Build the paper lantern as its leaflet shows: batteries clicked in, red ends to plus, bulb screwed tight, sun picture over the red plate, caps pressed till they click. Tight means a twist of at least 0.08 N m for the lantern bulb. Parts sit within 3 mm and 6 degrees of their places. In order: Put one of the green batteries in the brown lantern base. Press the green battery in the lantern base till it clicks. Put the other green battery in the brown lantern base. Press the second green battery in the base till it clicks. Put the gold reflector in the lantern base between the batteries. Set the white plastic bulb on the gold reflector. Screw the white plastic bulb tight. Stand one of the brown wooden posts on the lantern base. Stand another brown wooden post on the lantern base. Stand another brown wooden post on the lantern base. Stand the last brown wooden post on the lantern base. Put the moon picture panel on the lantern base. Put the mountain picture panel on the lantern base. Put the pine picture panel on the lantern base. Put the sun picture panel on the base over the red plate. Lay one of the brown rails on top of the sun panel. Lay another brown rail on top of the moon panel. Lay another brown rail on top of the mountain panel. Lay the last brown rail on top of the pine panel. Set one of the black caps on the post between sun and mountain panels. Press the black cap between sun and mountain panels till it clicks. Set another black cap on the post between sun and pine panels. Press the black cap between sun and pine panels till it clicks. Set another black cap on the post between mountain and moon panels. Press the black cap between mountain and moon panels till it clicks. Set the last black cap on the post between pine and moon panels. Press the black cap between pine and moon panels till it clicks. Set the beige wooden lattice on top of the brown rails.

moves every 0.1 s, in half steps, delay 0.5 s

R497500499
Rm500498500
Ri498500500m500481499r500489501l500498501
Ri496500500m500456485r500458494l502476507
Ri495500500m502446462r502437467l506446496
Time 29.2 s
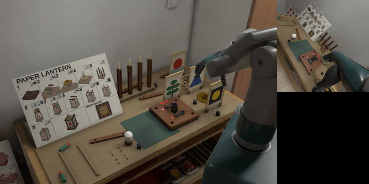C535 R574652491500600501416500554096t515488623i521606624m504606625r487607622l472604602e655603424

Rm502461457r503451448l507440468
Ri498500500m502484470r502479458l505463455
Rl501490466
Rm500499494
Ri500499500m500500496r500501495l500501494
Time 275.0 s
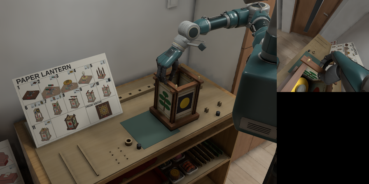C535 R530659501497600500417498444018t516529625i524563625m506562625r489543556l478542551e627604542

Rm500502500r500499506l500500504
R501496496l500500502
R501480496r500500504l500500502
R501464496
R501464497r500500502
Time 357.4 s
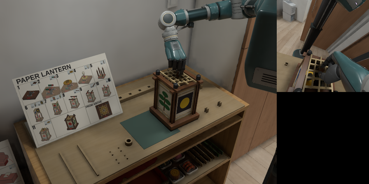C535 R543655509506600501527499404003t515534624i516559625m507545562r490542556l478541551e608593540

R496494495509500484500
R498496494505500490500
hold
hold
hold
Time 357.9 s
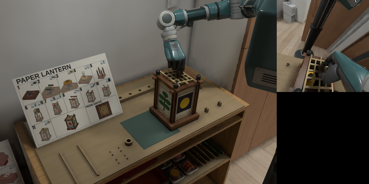C535 R543654509511599504526501404003t515534624i516559625m507545562r490542556l478541551e606593540

hold
R499500498502500499500
R499504498503502495500
R501508496501502491500
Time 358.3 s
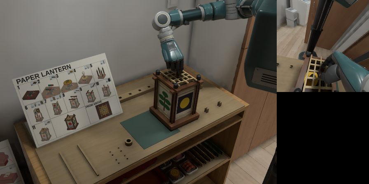C535 R543653509519598508527503404003t515534624i516559625m507545562r490542556l478541551e602594539

R501510496
R501510497501500497500
R501498497
hold
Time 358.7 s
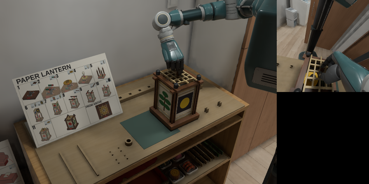C535 R543653509519598508527503404003t515534624i516559625m507545562r490542556l478541551e602594539

hold
hold
hold
hold
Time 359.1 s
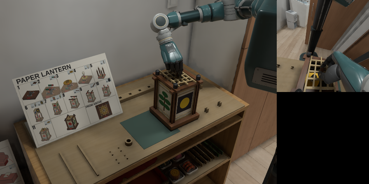C535 R543655509523597509526503403003t516534624i516559625m507545562r490542556l478541551e600595539

R499496498502502493500
R497496497503502484500
R496496495504502482500
R496496495505504484500
R499496496503502491500
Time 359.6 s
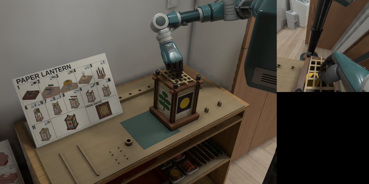C535 R543654509523597509526503403003t516534624i516559625m507545562r490542556l478541551e600595539

hold
hold
hold
hold
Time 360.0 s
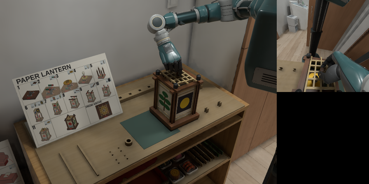C535 R543654509532594510525502403003t516534624i516559625m507545562r490542556l478541551e596595538

hold
R501500497
R501504497501502496500
R501508497
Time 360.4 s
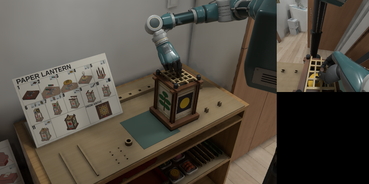C535 R543653509536593511524502403003t516534624i516559625m507545562r490542556l478541551e594596537

R501510497
R501508497
R501508497
R501498497
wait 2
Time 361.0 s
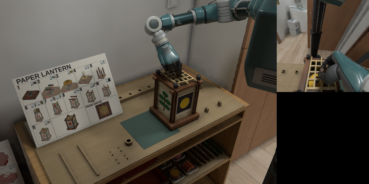C535 R543654509538592510523501403003t515534624i516559625m507545562r490542556l478541551e593596537

hold
hold
hold
hold
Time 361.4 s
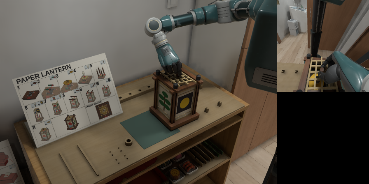C535 R543655509538592511523502403003t516534624i516559625m507545562r490542556l478541551e593597537

R502498499
R504498499
R504498499
hold
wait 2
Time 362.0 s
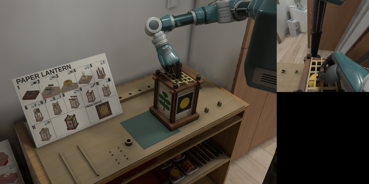C535 R543655509538592511523502403003t515534624i516559625m507545562r490542556l478541551e593597537

R503500497
R504500499
R504500501
R504498501
R504498499
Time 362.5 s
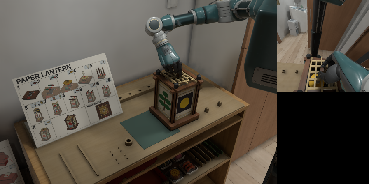C535 R543655509538592511523502403003t515534624i516559625m507545562r490542556l478541551e594596537

hold
hold
hold
R501500496
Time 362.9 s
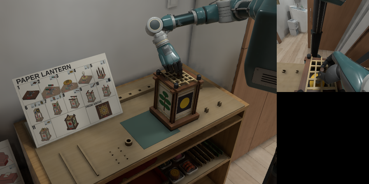C535 R544655510538592511523502403003t515534624i516559625m507545562r490542556l478541551e594596537

R501504496
R500506494
R500506494
R498506494
R499506496
